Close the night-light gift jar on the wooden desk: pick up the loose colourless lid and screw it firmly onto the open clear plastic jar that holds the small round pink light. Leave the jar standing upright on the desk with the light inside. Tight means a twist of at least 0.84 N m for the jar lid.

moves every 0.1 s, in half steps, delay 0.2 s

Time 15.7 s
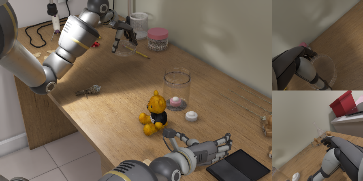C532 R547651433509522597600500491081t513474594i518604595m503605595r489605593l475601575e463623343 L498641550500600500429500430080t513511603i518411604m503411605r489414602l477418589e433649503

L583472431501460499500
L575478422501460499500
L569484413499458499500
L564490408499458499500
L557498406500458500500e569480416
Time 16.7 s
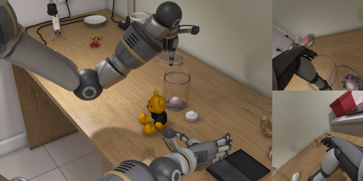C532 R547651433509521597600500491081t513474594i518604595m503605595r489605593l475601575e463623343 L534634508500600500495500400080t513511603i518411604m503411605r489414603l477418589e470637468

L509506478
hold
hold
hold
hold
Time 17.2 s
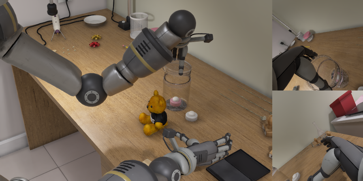C532 R547651433509521597600500491081t513474594i518604595m503605595r489605593l475601575e463623343 L537635500500600500501500400080t513511603i518411604m503411605r489414603l477418589e472635463

hold
hold
L500500503
hold
L499500501
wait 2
L503502500
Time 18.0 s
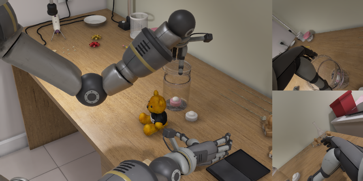C532 R547651433509522597600500491081t513474594i518604595m503605595r489605593l475601575e463623343 L537635501500600500501500400080t513511603i518411604m503411605r489414603l477418589e472635464

L506506500
L504510499
L501512499
L500512500
L500510500
L500510500
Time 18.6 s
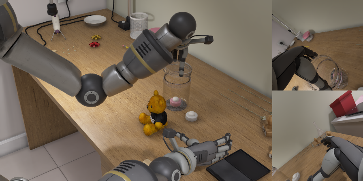C532 R547651433509522597600500491081t513474594i518604595m503605595r489605593l475601575e463623343 L538637501500600500501500400080t513511603i518411604m503411605r489414603l477418589e472636463

L500512500
L500514500
L501516501t501482504i499506502r501501500
L501516501
L500510500
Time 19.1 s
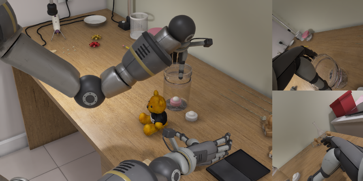C532 R547651433509521597600500491081t513474594i518604595m503605595r489605593l475601575e463623343 L538640501500600500501500400080t512511603i517411604m504411605r489414603l477418589e471637463

L499512499
L500514500
L501500501500500500500
hold
Lt500485503m499505501r500503501
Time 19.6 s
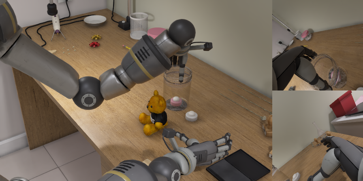C532 R547651433509521597600500491081t513474594i518604595m503605595r489605593l475601575e463623343 L538641501501600501501501400080t513510603i517410604m504411605r490413602l477418589e470638463

hold
hold
hold
L497506500499504501500
L497508500499512501500t500473504i500513504m500509501r500503501
R500500500 L499510499500528500500t500456501i500522505m501514501r500506501
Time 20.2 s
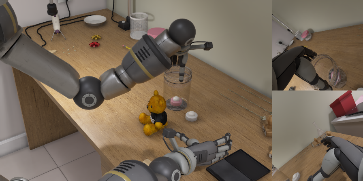C532 R547651433509521597600500491081t513474594i518604595m503605595r489605593l475601575e463623343 L538641501501600501501501400080t513510604i517410604m503410605r489414603l477418589e470638463

L501510499500550500500t500448498i500527505m501516501r500507501
L500512497499574501500
L500514497499594501500t499448497
L499514496500604503500r501507501
L497514497500606503500
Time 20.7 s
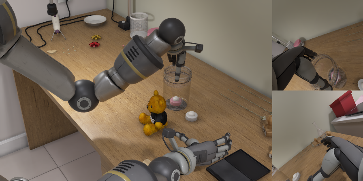C532 R547650433509521597600500491081t513474594i518604595m503605595r489605593l475601575e463623343 L538641500501600500459500409080t514508604i517411604m503411605r488415603l477418589e463645468

L497514497499606501500
L497514497500606500500
L496514499500606500500t498449497
L496516499500606503500
L496516499500606503500
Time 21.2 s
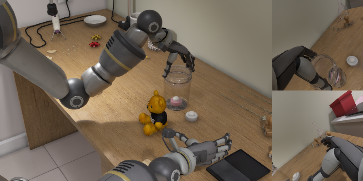C532 R547650433509521597600500491081t513474594i518604595m503605595r489605593l475601575e463623343 L537641500501600500402501481080t514508604i517410604m503411605r488414603l477418589e456647482

L496514501499602501500t498461501i500520504m501512501r501506501
L496514501499586501500t500487503i500506502m500504501r500502500
L499514501500566500500t501500500i500499500m500499500r500499500
L499512501500536500500t501500500e500482528
Lt500499500i500499499r500499500e491492522
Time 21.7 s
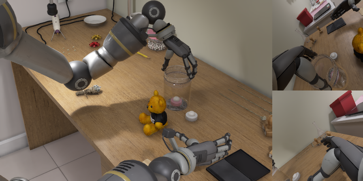C532 R547651433509521597600500491081t513474594i518604595m503605595r489605593l475601575e463623343 L536642500500600500421500561080t512511603i517410604m503411605r488414602l477418589e458639495

L499504501t500499500i500499499m500499499r500499500l500498499
L499504499501498501500t500501499i500498498m500497498r500497499l500497498
L500504500501496501500t499506497i501491495m500493497r500491496l500493496
L500504500500496500500t499508496i501491494m500494497r501490496l499490494
L500502500500494500500t499505497i501491493l499488492
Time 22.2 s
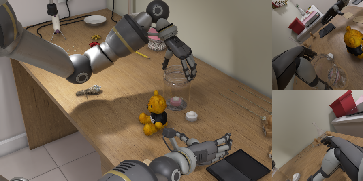C532 R547650433509521597600500491081t513474594i518604595m503605595r489605593l475601575e463623343 L536642500500600500427500568080t514513602i517407603m503408604r488411602l477417588e457638497

L500500500500488500500i500497497r501497498
L501500501500472500500t501500500i500502500m501499499l500497497
L504502501499454501500t500499500l500498498
L504502501500430500500t499500500
L503500500500412500500t499500500
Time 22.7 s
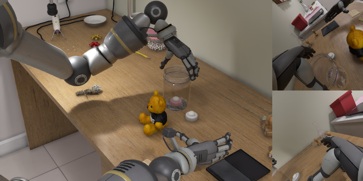C532 R547650433509522597600500491081t513474594i518604595m503605595r489605593l475601575e463623343 L536643500500600500417500556080t513519599i518401599m503402601r489402598l477407582e455641495

L501502499500404500500e492532452
L501500499500402500500
L501502499500402500500l499497498
L501500501500402500500e522506434
L501500501501402501500
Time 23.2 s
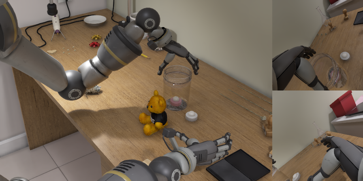C532 R547650433509521597600500491081t513474594i518604595m503605595r489605593l475601575e463623343 L537643500500600499403500477080t512518599i518402599m504402600r489402597l477407582e454648484

L503502500501402501500
L503502503501402501500
L501500501500406500500t501498501i500502501m500501501r500501501l500501501e540470467
L500500500500422500500t501495503i500506503m500505503r500504503l500504503
L500500503501440501500t500491505i500509505m500508505r500508504l500507505
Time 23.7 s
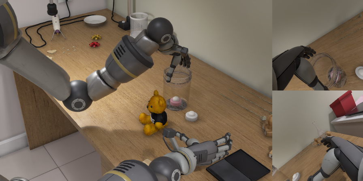C532 R547650433509522597600500491081t513474594i518604595m503605595r489605593l475601575e463623343 L537643500500600499457500410080t512518599i518402599m504402600r489402598l476404580e463644469

L501500501501466501500t500490504i500510505m500511504r500510504l500508506
L500500500t500489503i500511503m500511502r500511502l500508505
Lt500499501i499500500m500506501r500510501l501509505
Lt500481504i499508502m500502500r500502500l500502501
Lt501461504i499516504m500507501r500501500
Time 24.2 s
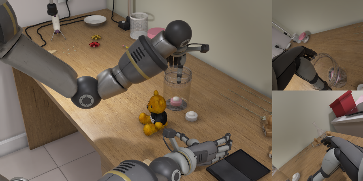C532 R547650433509522597600500491081t513474594i518604595m503605595r489605593l475601575e463623343 L537642501500600500493500400080t513513602i518411604m504412605r489415602l476415588e467640467

Lt502447499i500526504m500512501
Lm500514501r501506501
Lt502449498i499531505m501518501r501509501l500499500
hold
L501506501
